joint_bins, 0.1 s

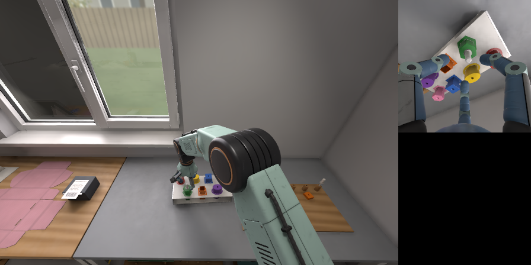R joints -29 45 79 -6 50 8, 529 283 155, 4 -2 -100, 91 42 3, 59, tips 0 -37 146, 32 19 147, -32 19 147. Torso joints 310. Base. Camera 57 214 799, 81 3 -58, 4 -100 0

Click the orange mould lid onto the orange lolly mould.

134 122 135 129 126 122 107 128 128 128 128 128 128 128 128 128 128 128 128 128
